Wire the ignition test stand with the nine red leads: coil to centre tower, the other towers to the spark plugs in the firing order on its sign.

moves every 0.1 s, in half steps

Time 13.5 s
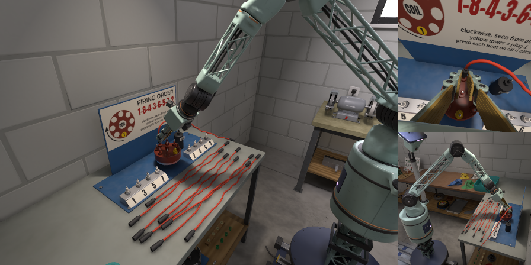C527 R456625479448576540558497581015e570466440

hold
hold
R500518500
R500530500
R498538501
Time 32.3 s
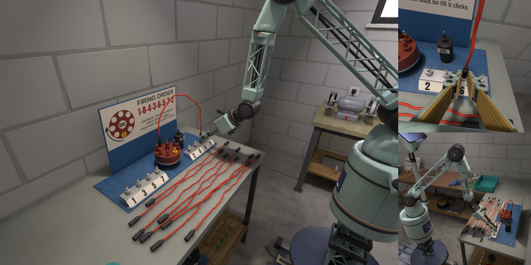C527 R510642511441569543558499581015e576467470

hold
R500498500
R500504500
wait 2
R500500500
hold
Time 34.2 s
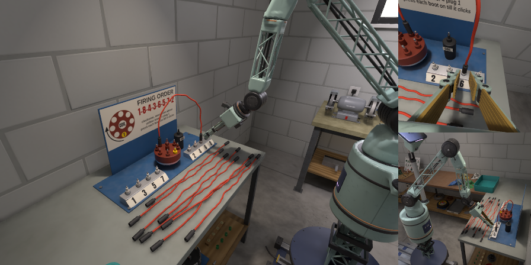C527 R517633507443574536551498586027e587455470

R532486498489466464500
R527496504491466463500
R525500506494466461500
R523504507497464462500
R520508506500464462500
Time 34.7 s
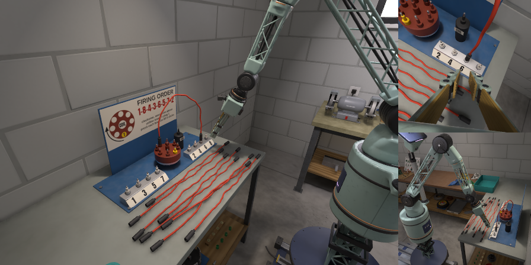C527 R524632507461590518524491597027e599446475

R515512509504466462500
R510512505506468461500
R510510508507468462500
R509510506510468463500
R508514505511468462500
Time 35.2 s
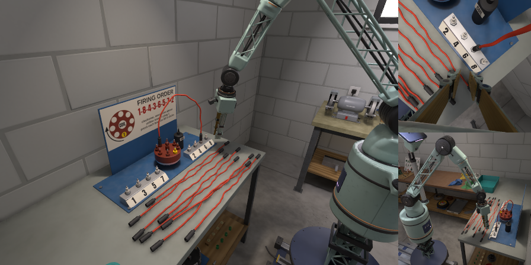C527 R529634509492599514484485598027e593451474

R505514504514470463500
R503514505514470463500
R503514501516470461500
R503516501517472460500
R502516499520472461500
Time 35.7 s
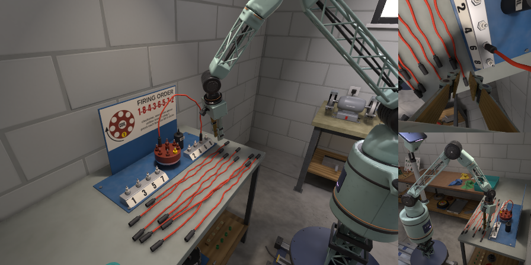C527 R530638511521594527452486586027e578463468

R502516499520472461500
R503516498522474460500
R503516498522476460500
R504522495522476460500
R510528496521478463500
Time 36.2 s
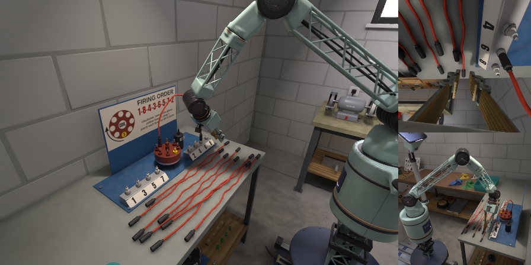C527 R531641511543576549429495570027e561481457

R511528498518484469500
R507516500513492483500
hold
hold
hold
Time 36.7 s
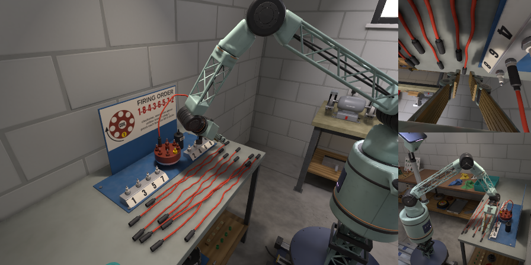C527 R532645511549564559423500564027e554492452

hold
R515508516
R529514534500498500500
R537520543
R535520540
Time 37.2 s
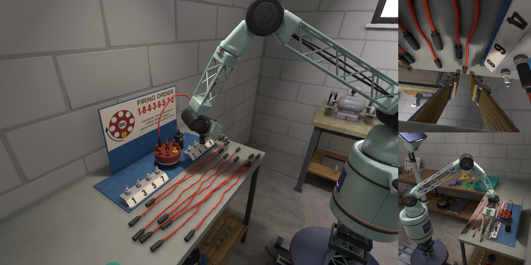C527 R537648517549564559423500564027e555492456

R529524534
R521526525
R514524515
R509522511
R505516504
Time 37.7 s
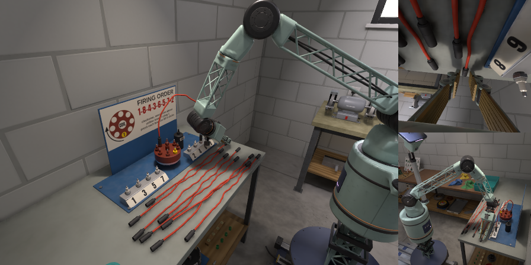C527 R543654523549564559423500564027e554495462

R501510502500500500473
hold
hold
hold
hold
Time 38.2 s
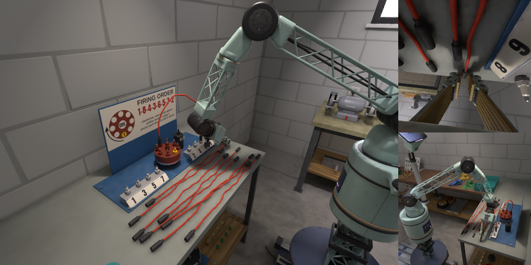C527 R543655523549564559423500564016e554496462

hold
hold
hold
R500476500498500501500
R500450500498500504500
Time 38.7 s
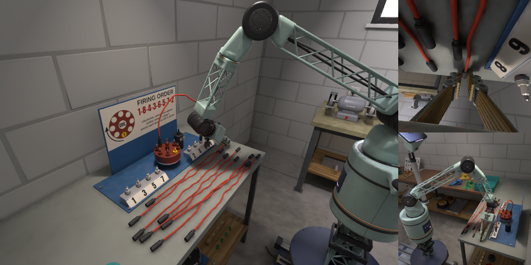C527 R543655523549564559423500564015e555494462

R497428495495506515500
R489420490493512523500
R483418480486518530500
R473426472480520536500
R469440465478522540500
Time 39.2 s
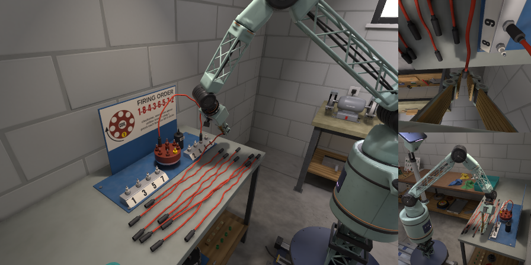C527 R539633519537579549431488572015e572469462

R463452460478524540500
R458464453478524540500
R456470450476522541500
R453472449476522541500
R453472445476524541500
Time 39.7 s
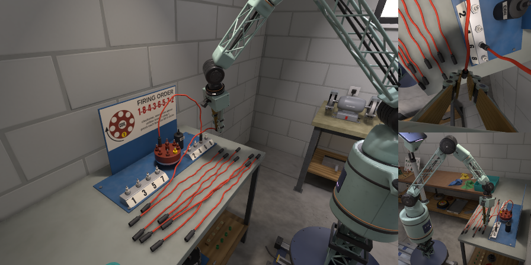C527 R529624508516594530452481585015e589451462

R451472441477524543500
R449472438477524543500
R446472435479526542500
R443474432479526542500
R439474427481526541500
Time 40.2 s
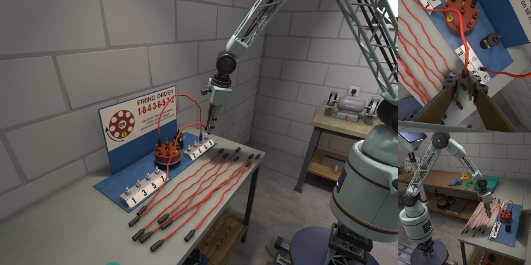C527 R514615489481597513484484597015e601440458

R433476429481526541500
R420488442485528540500
R407500462490530540500
R402514484492532536500
R406522505495534534500
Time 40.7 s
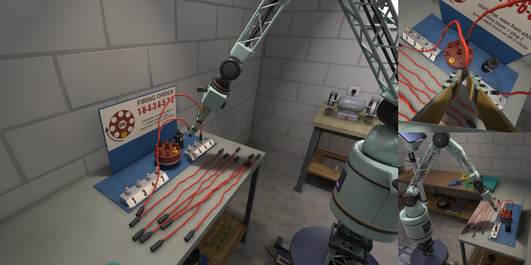C527 R493614478452587511515495599015e597442454

R410524515499532529500
R422526523502524522500
R433522526504516517500
R442516520503510512500
R451512517
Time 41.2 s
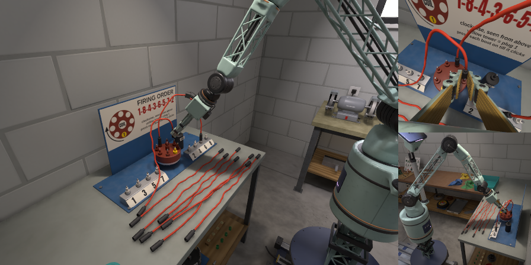C527 R473619483441578522535499594015e584453453

R459510514500502504500
R469506510
R478502507
R489502502
hold
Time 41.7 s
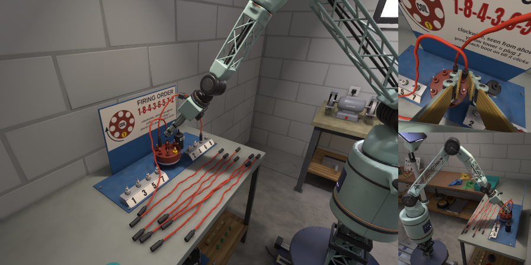C527 R465620485440577523535500594015e580457454

hold
hold
R500500500
hold
hold
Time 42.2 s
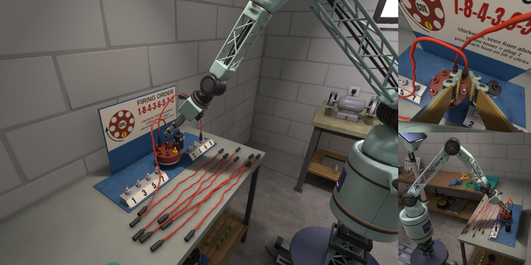C527 R465620485440577523535500594015e580457454

hold
hold
hold
hold
hold
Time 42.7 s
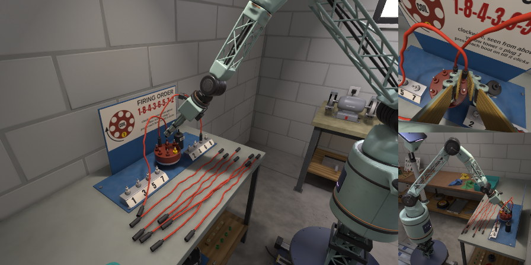C527 R465620485440577523535500594015e580457454

hold
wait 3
R500506500501500502500
R500514500502500503500
R497518499
R499518498
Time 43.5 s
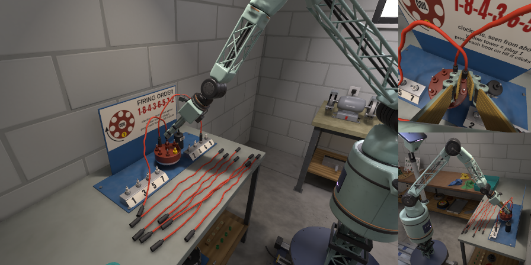C527 R465623485439576523535499594015e578459454

R500516500
R500514500
R500508500
hold
R500502500
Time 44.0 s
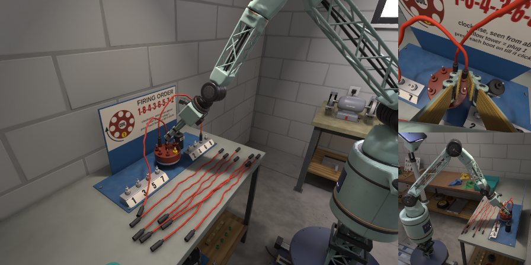C527 R465626485439576523535499594015e577461454

hold
R500504500
R500514500
R500524500
R500532500
R500532500
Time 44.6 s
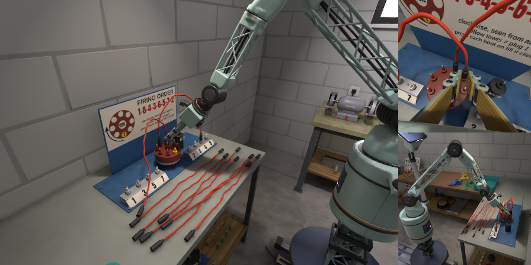C527 R465628485438574524536500593015e575462454

R501536502
R499540503
hold
R498530501
R498516501
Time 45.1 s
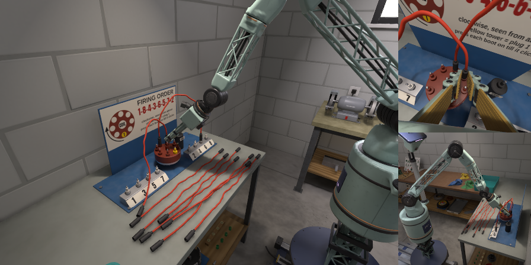C527 R465629485437573524536500593015e574464454

R498504501
R500498500498498497500
R500494500
hold
hold
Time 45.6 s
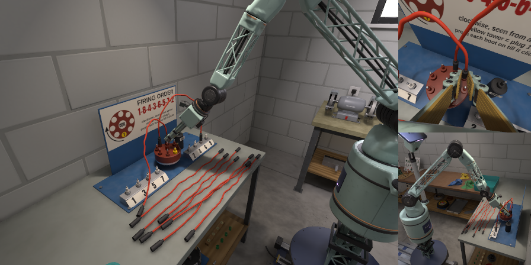C527 R465629485439576523535500594015e575463455

R500498500
R500504500
hold
R499504503
hold
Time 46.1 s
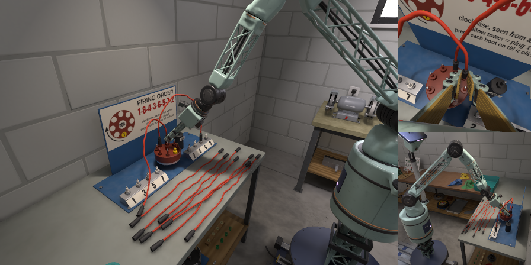C527 R465629485440576524536498593015e575463454

R500506500
hold
hold
hold
hold
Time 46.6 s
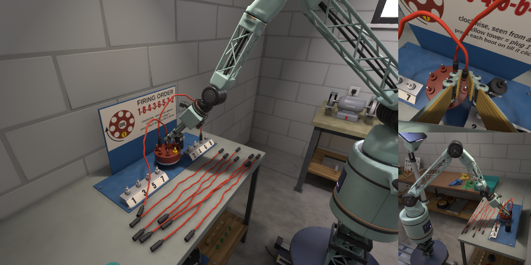C527 R465629485437574523535501594015e575463455

R499500503503504493500
hold
hold
hold
hold
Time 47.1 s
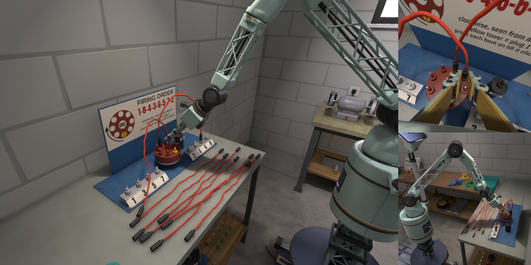C527 R465629485438575523535500594015e575463455

hold
hold
R501502502499498503511
R499500503
hold
